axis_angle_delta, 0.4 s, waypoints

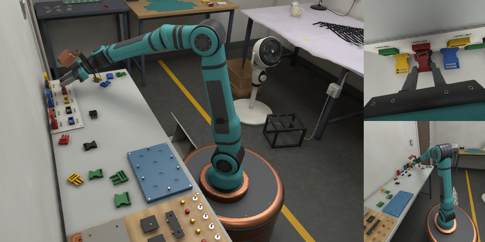R 449 -733 917, 79 -41 -46, 41 91 -10, 33. Base. Camera 1007 482 1632, -61 -51 -60, -66 75 4

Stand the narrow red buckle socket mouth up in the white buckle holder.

position: 0.3 0.1 -0.9; rotation: 0.37 -0.93 0.00 2.5; gripper: 0.0
base: 0.0 0.0 0.0
